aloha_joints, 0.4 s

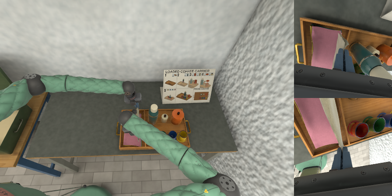R joints 65 65 -89 127 59 -90 50, 577 -350 999, 6 -24 -97, 24 -94 25, 2. L joints 75 2 -94 76 77 -67 90, 776 -296 997, 5 -24 -97, 24 -94 25, 2. Torso joints 873. Base. Camera 233 -463 1902, 57 10 -82, 22 -98 3
[1.315, 0.042, -1.642, 1.331, 1.343, -1.176, 1.562, 0.02, 1.135, 1.135, -1.553, 2.217, 1.022, -1.579, 0.878, 0.02, 0.873, 0.000, 0.000, 0.000]

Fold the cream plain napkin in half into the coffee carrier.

[1.314, 0.039, -1.642, 1.333, 1.333, -1.168, 1.569, 0.04, 1.153, 1.139, -1.576, 2.217, 1.020, -1.573, 0.878, 0.02, 0.873, 0.000, 0.000, 0.000]
